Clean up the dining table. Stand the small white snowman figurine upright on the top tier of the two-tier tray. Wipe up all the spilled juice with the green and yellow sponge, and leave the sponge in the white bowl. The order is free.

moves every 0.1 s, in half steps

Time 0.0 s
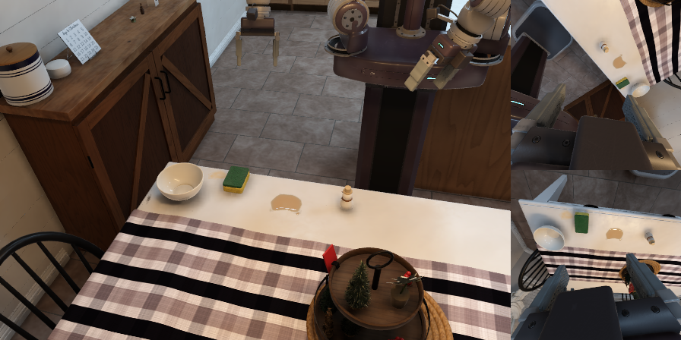C540 R492650547493593464600507499094e545546570 L592638487462592513416472453094e642546528

R503498501 L503500501500500500480
L500510500492504498500
L494528499481510493500
L488548500468518487500
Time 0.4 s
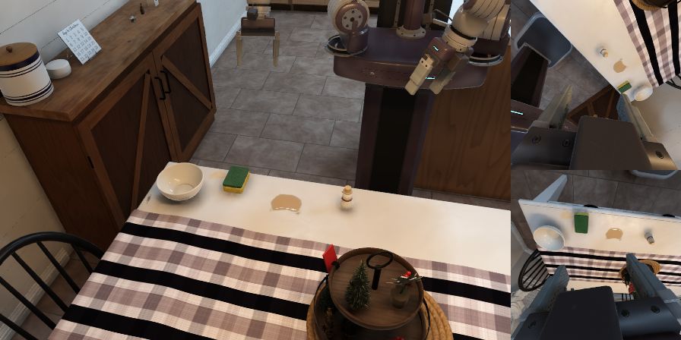C540 R492650547493593464600507499094e545546570 L591642486466594506413471460074e641546528

L485566498457526484500
L480578498453532484500
L478588499453536484500
L477582500461536491500
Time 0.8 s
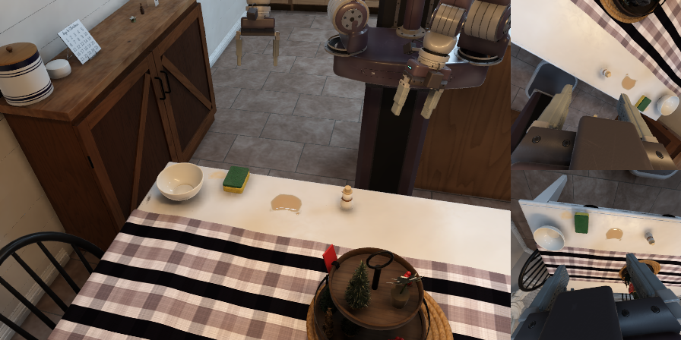C540 R492650547493593464600507499094e545546570 L586660486475595481404473492074e632548526

Re500498500 L476566503473534498500e457534480
L482558504479530501500
L482558504482530502500
L475572506479538504500
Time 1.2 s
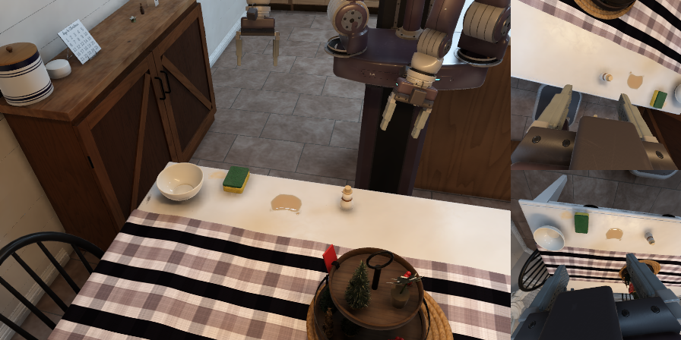C540 R492650547493593464600507499094e545546570 L581673487469591473406473519074e622556520

L469592507474546504500
L465600508472548503500
L465600508469548503500
L466600509467548504500
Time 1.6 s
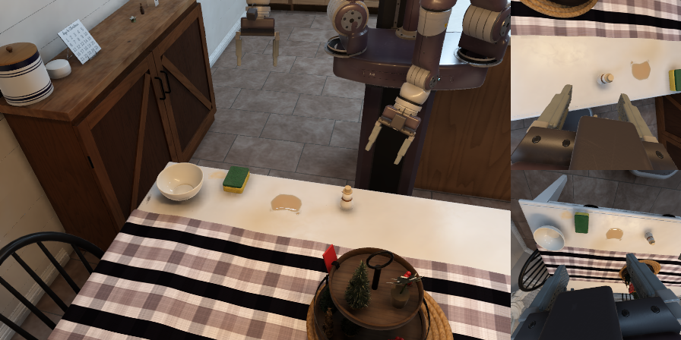C540 R492650547493593464600507499094e545546570 L573694488456584468420480556074e605574511

L469598510466546502500
R503498501 L470596509466542502500
Re497498499 L472590508468538501500e506616522
L478570506475530501500
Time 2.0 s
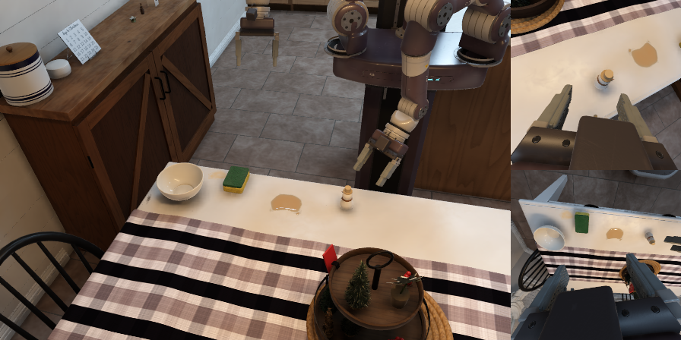C540 R492650546493593464600507499094e545546570 L565714490445575464440495580074e596600509

L488550507479524501500
L496526505
L500508500497504499500
L502500499
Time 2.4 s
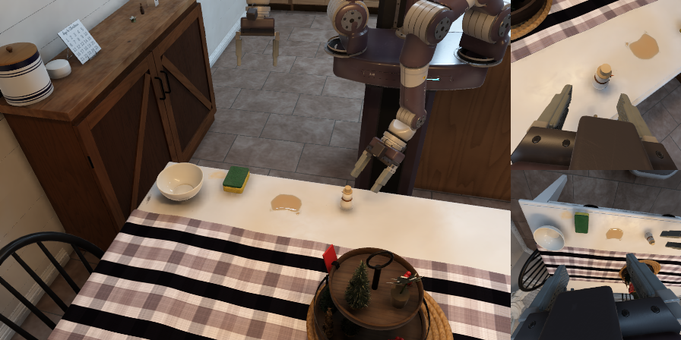C540 R492650547493593464600507499094e545546570 L564719490442573463447500585074e597609510

hold
hold
hold
L503498501
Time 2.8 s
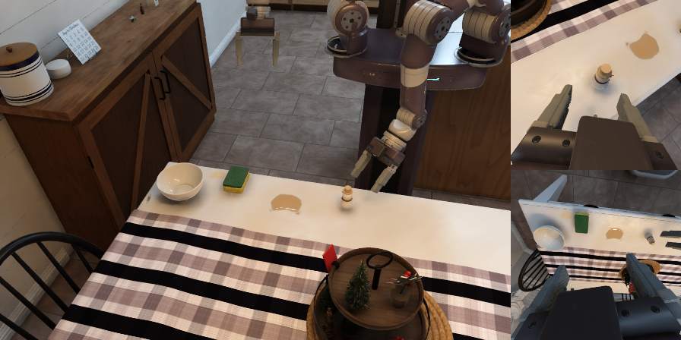C540 R492650547493593464600507499094e545546570 L564719490442573463447500585074e597609510

hold
L503498501
hold
hold
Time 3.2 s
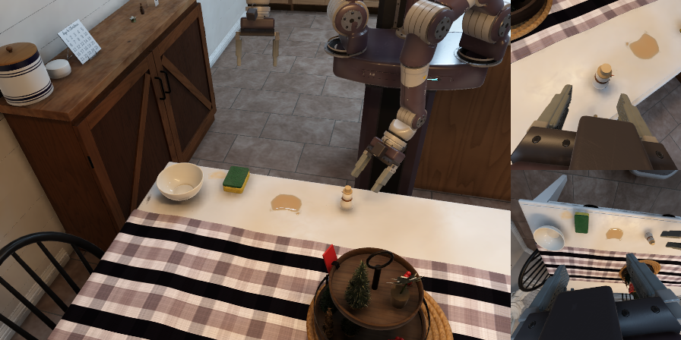C540 R492650547493593464600507499094e545546570 L564719490442573463447500585074e597608510

L484498493
L464500487
L451512481
L445522475
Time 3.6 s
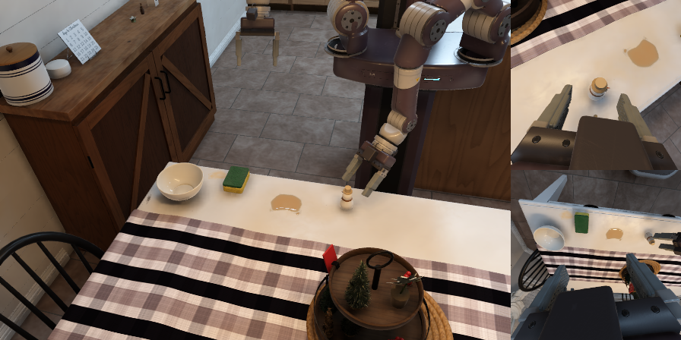C540 R492650547493593464600507499094e545546570 L556721487442573463447500585074e595610511

L453532473
L462538476
L475534482
L483524487
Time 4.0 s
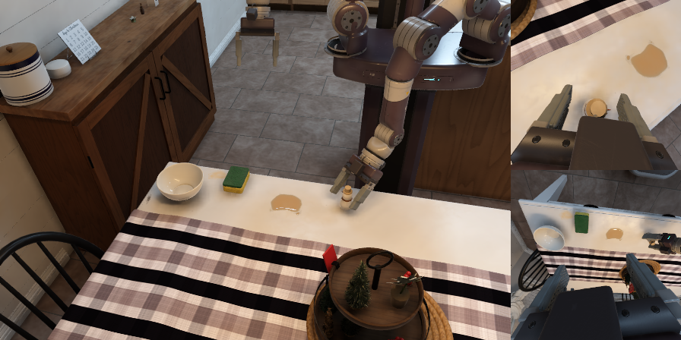C540 R492650546493593464600507499094e545546570 L548728483442573463447500585074e592618509

L492512495
hold
hold
hold
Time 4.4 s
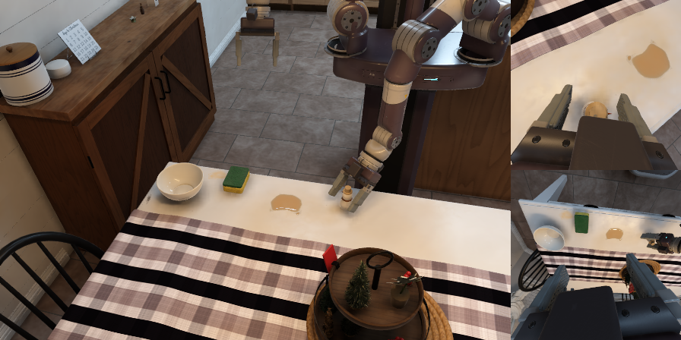C540 R492650547493593464600507499094e545546570 L547730482442573463447500585074e592620509

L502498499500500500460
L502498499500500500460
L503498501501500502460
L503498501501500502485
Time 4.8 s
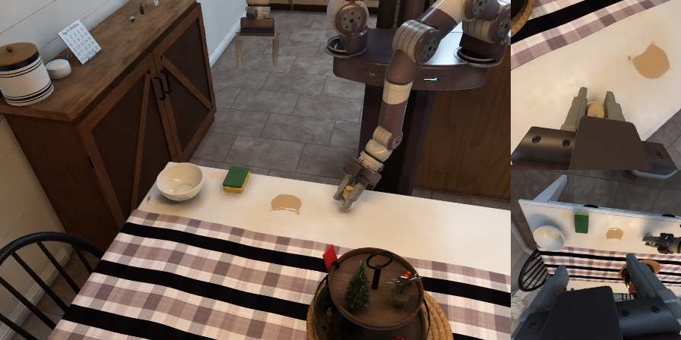C540 R492650547493593464600507499094e545546570 L547730482442573464447500585029e592620509

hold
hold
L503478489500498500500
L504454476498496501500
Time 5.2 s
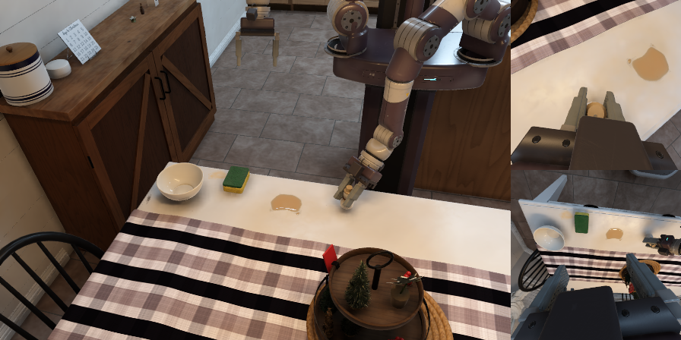C540 R492650547493593464600507499094e545546570 L547728481442573463446500584029e592618509

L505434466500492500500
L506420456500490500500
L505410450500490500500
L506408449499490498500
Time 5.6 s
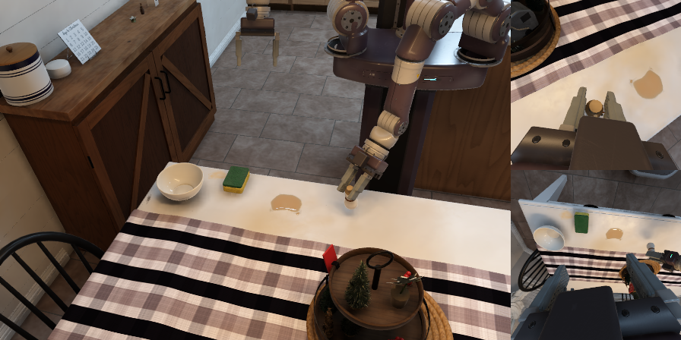C540 R492650546493593464600507499094e545546570 L547709471445573459441500580031e596604506

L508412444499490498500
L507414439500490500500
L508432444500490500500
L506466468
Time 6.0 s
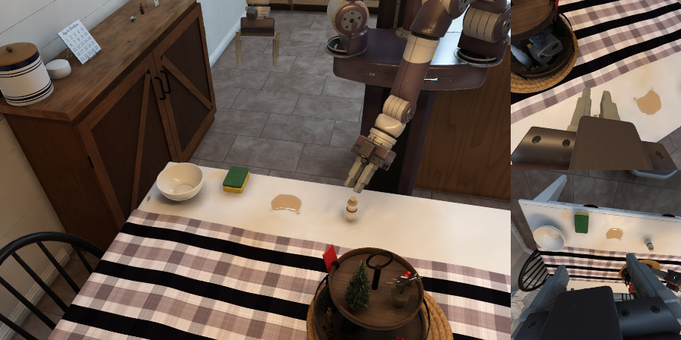C540 R492650546493593464600507499094e545546570 L549694459448573456435500576018e603591504

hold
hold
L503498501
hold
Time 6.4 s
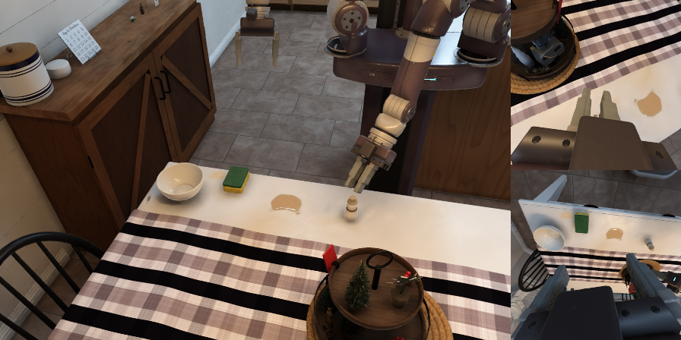C540 R492650547493593464600507499094e545546570 L549693459448573455435500576018e603590504

hold
hold
hold
L511514517500502500540
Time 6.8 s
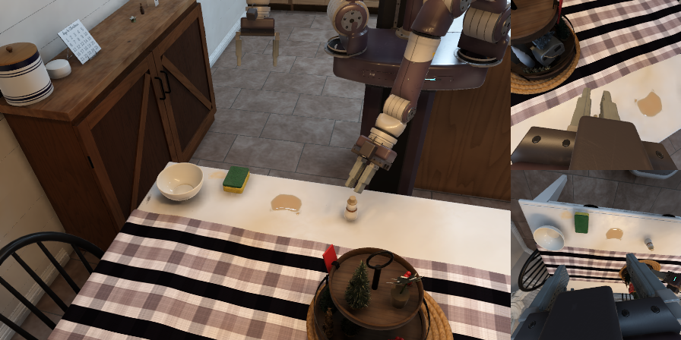C540 R492650546493593464600507499094e545546570 L549694459448573455435500576018e603590504

L520530537500504500540
L531546554498504501540
L534556563499506503527
L537562567501508502500
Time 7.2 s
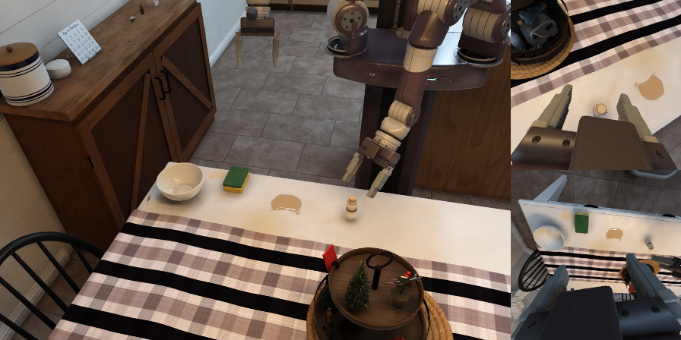C540 R492650547493593464600507499094e545546570 L555705471446572457438500579074e602596505

L534558563500508500500
L529546550
L521530534498504501500
L512516519
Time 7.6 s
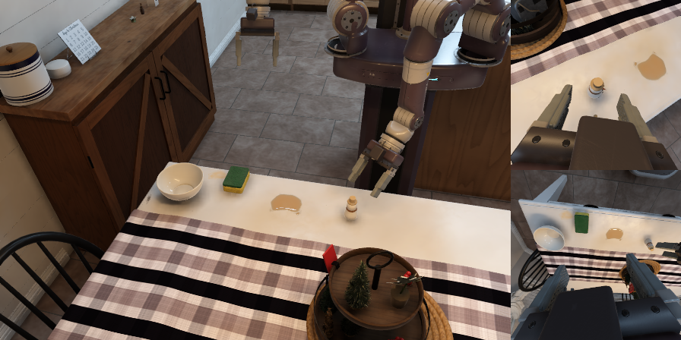C540 R492650547493593464600507499094e545546570 L560714480444572459441501581074e599604507

hold
hold
L503498501
L501502497
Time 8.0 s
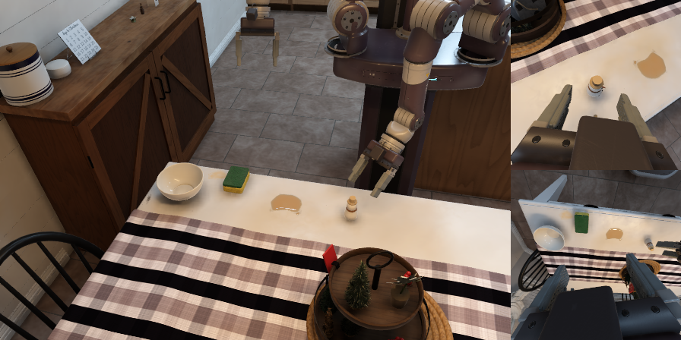C540 R492650547493593464600507499094e545546570 L560714480444572459441500581074e599604507

L488518488
L473536479
L461550470
L457556465
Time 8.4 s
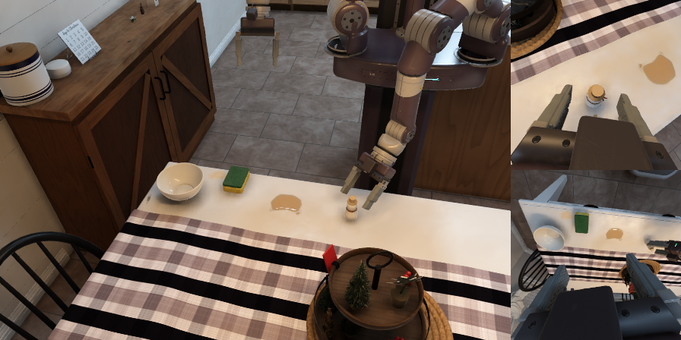C540 R492650547493593464600507499094e545546570 L555721476444572459441500581074e597612505

L463548471
L476534480
L489516490
hold
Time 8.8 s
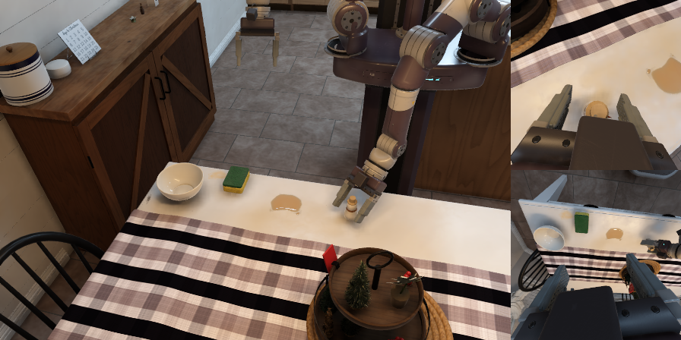C540 R492650546493593464600507499094e545546570 L549730471444572459441500581074e595621504

L501498502
hold
hold
hold
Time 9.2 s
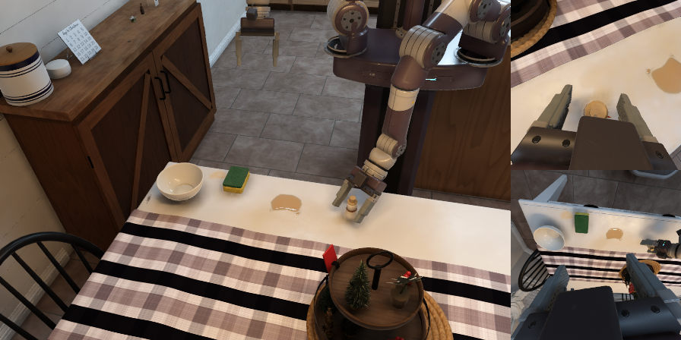C540 R492650547493593464600507499094e545546570 L548730471444572459441500581074e595621504

L503498501500500500460
L503498501500500500460
L503498501500500500460
L501498502500500500483
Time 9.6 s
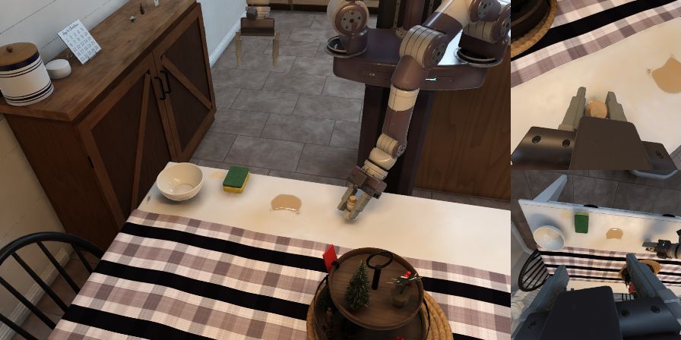C540 R492650546493593464600507499094e545546570 L549730471444572459441501581029e595621504

hold
hold
hold
hold
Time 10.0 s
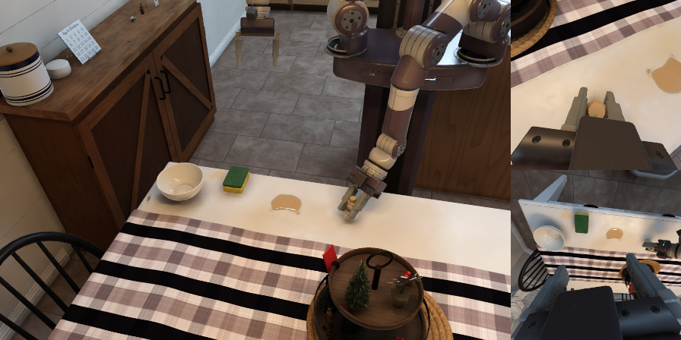C540 R492650546493593464600507499094e545546570 L548730471444572459441501581028e595621504

L503476489501498502500
L502452477501496502500
L506430468500494500500
L506414461500492500500
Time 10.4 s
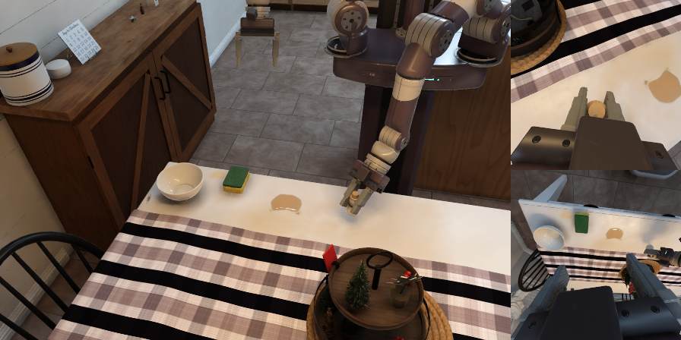C540 R492650546493593464600507499094e545546570 L549718466445572458439500579028e597613502

L505406455500492500500
L504404453500490500500
L505408447500490500500
L506412437500490500500
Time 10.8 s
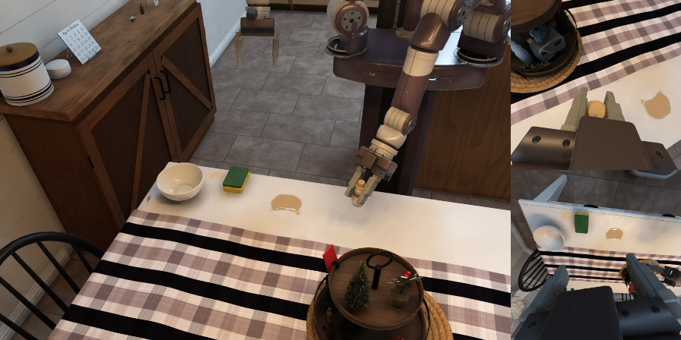C540 R492650547493593464600507499094e545546570 L550699455448572454434500575028e602597501

L507420428500488500500
L509430419499486498500
L510442409498486501500
L509456405500486500500
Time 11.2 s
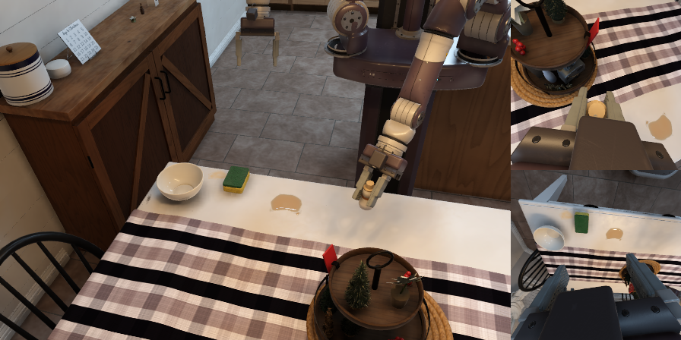C540 R492650547493593464600507499094e545546570 L551686440452572450428500569028e607589498

L511470399500486500500
L512482398498486501500
L515492399498486501500
L513498407498488501500
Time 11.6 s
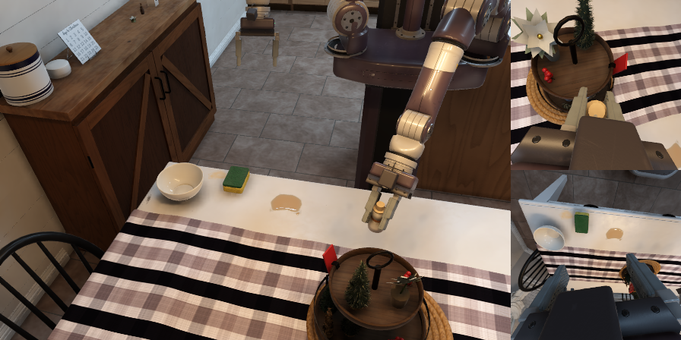C540 R492650546493593464600507499094e545546570 L552682415458572445420500560028e609595490

L511500427498492501500
L512500450498494501500
L508500474
hold
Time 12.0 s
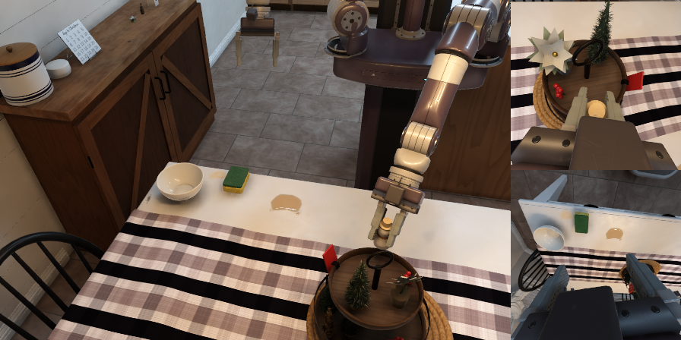C540 R492650546493593464600507499094e545546570 L553683406460572443418500557028e609601485

hold
hold
hold
hold
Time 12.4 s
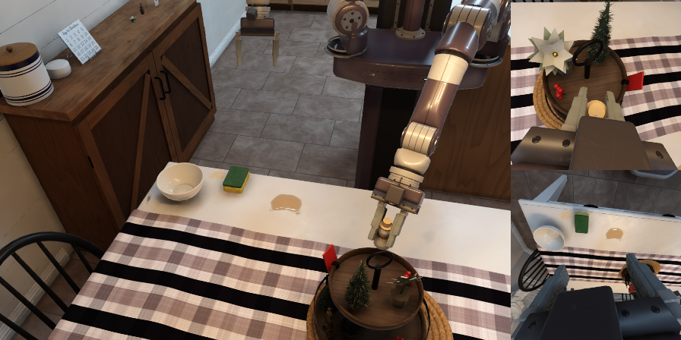C540 R492650546493593464600507499094e545546570 L553683406460572443418500557028e610602485

L502498503
hold
hold
hold
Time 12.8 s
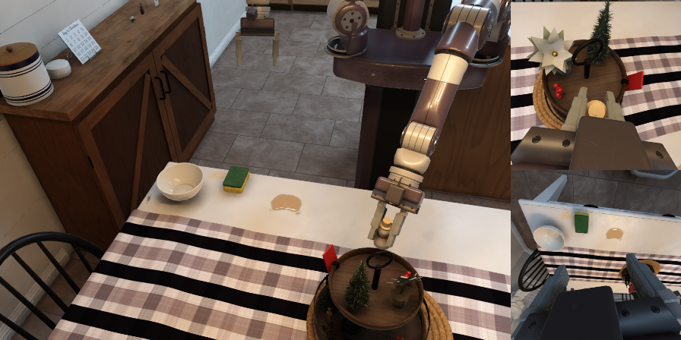C540 R492650546493593464600507499094e545546570 L553683406460572443418500557028e609602485

L493502488
L481508474
L479516470
L483520473
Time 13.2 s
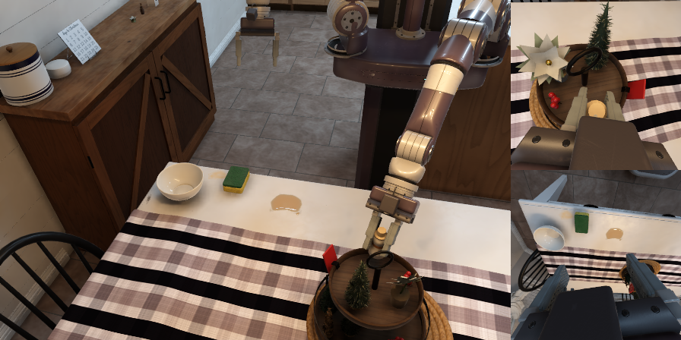C540 R492650546493593464600507499094e545546570 L549686401460572444418500557028e608608483

L488524481
L496524490
L501524497
L503520501
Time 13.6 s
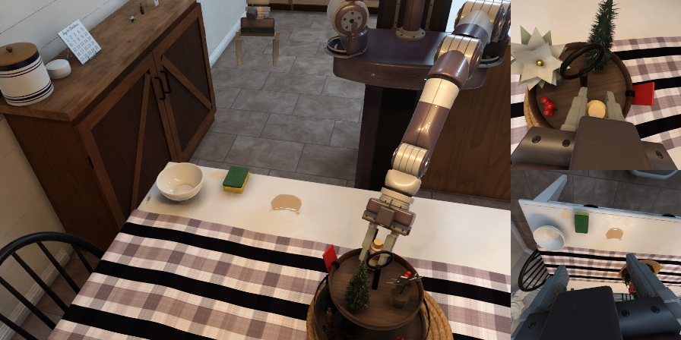C540 R492650546493593464600507499094e545546570 L548691398460572443418500557028e607617481

L501510502
hold
hold
L501502502500500500535
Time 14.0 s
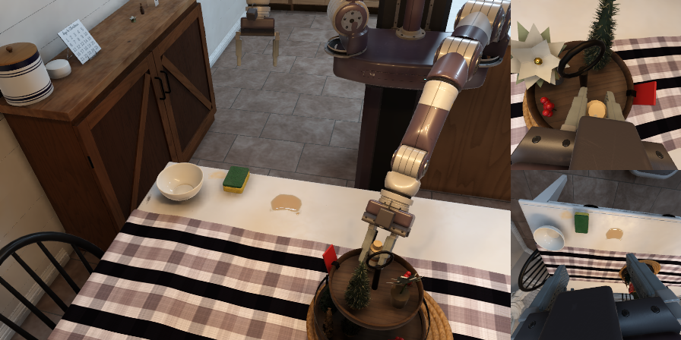C540 R492650547493593464600507499094e545546570 L548692398460572443418500557028e607618481

hold
L503500501
hold
L508488509
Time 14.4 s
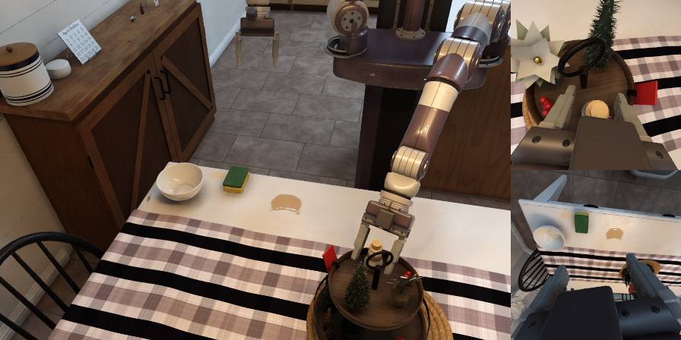C540 R492650546493593464600507499094e545546570 L548693399460572443418500557063e607618481

L515472521
L523458533
L528448541
L532444548
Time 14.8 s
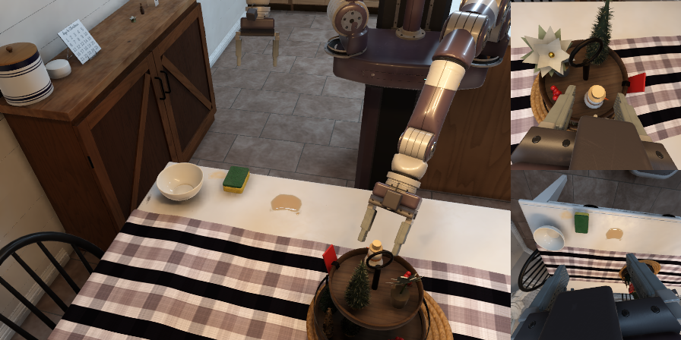C540 R492650546493593464600507499094e545546570 L552684406460571443418500557063e609605484

L537442552
Re500502500 L541444559e521406530
L545446566e522408536
L546448568e526420543
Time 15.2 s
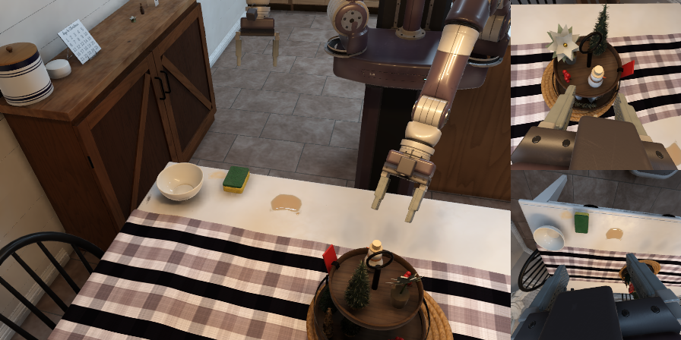C540 R492650546493593464600507499094e545546570 L560673417460571443418500557063e614585491

L545450566e530430545
Re497500499 L537458557e526444538
L528470541
L517482524
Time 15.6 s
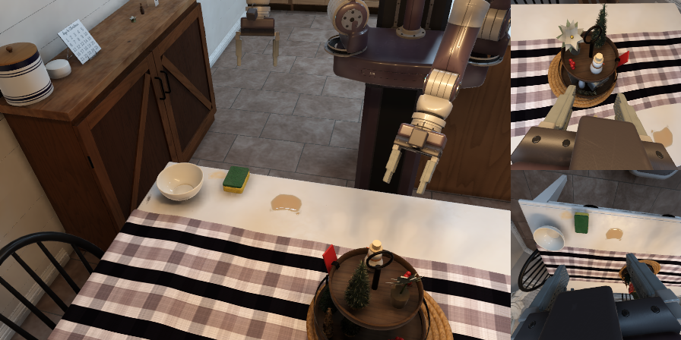C540 R492650547493593464600507500094e544546570 L569664429460571443418500557063e619573499

hold
L504498502
hold
hold
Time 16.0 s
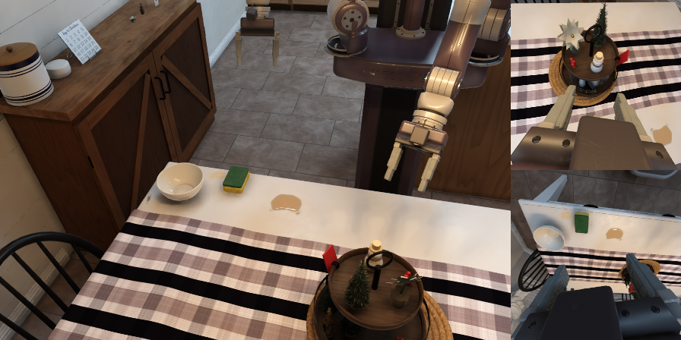C540 R492650546493593464600507499094e544546570 L569664429460572443418500557063e620572500

hold
hold
L503496501
hold
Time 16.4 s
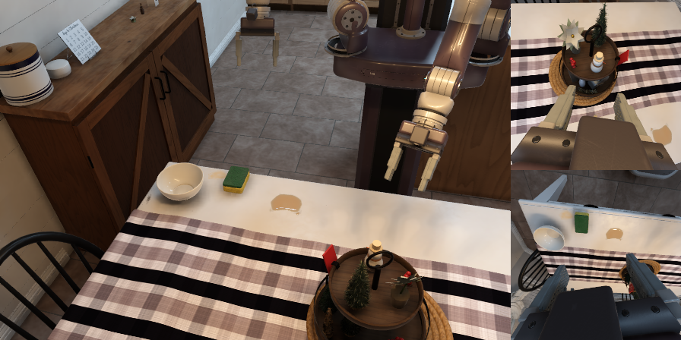C540 R492650546493593464600507499094e544546570 L569664429460572443418500557063e620572500

hold
hold
R499510498500486507500
R494524494499470514500
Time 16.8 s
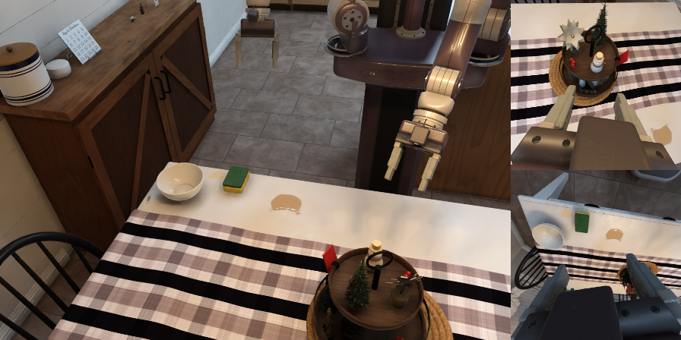C540 R492651546493593464600509503094e543546570 L569663429460572443418500557063e620572500

R488538491498456520500
R485546488499448524500
R485548488499444529500
R485548488497442530500
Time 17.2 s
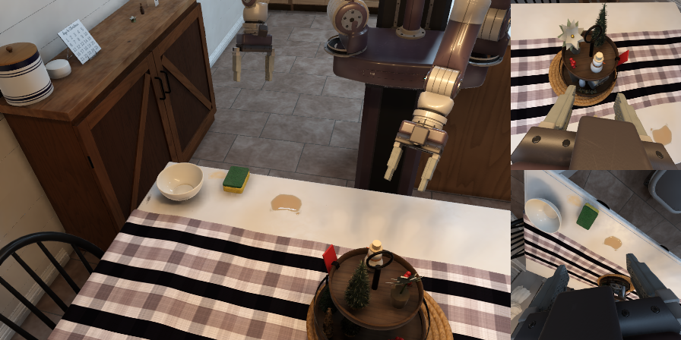C540 R488662543491591460586528543094e533550569 L569664429460572443418500557063e620572500

R484550489498442532500
R484550489498444532500
R485550488501444532500
R485548488501444532500
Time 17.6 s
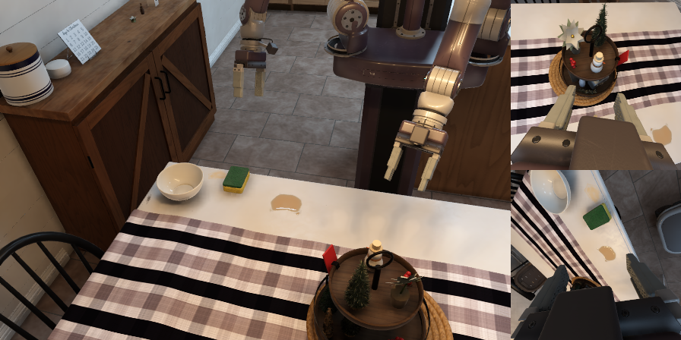C540 R484674541489589456552543574094e523558569 L569663429460572443418500557063e620572500

R483548487499444533500
R484548489500446535500
R485548488501446537500
R485548488501446537500
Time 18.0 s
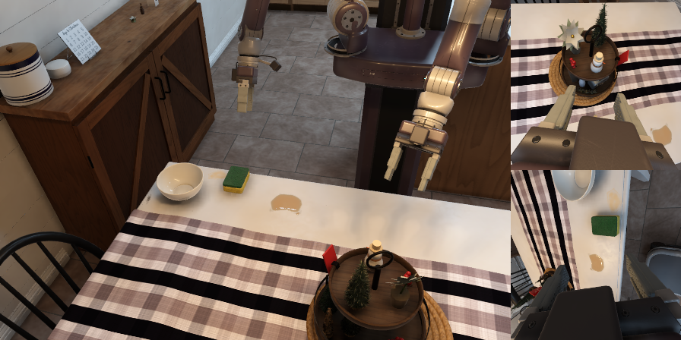C540 R481685538487586451506550586094e517569568 L569663429460572443418500557063e620572500

R484548489501446537500
R484548489501446537500
R485548488501448537500
R485548488504448537500
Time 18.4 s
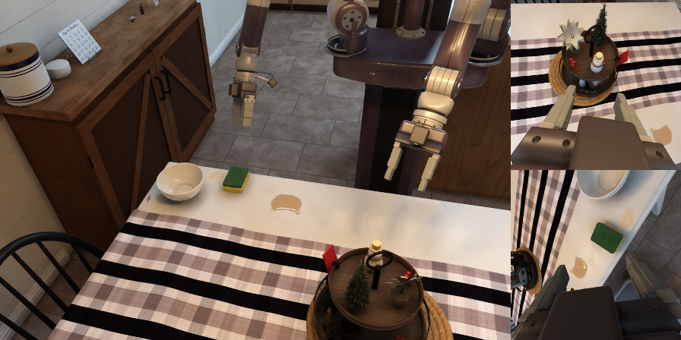C540 R477695535486584447465546582094e513582568 L569664429460572443418500557063e620572500

R485550488503448538500
R484548489503448538500e480558498
R484548489504448540500
R483548487504450540500
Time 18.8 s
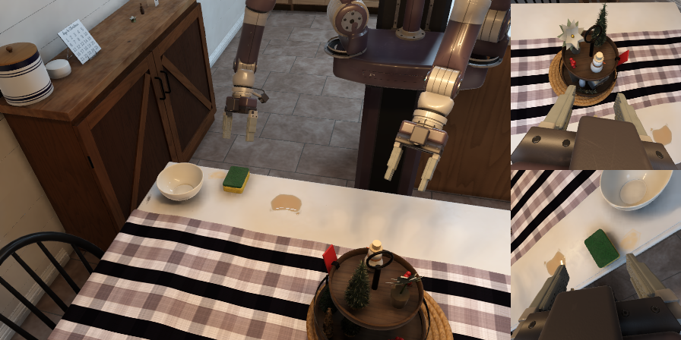C540 R473707532484581443422525557094e509595567 L569663429460572443418500557063e620572501

R485546488504452540500
R488544491503456538500
R490534492503466531500
R492522495502476522500
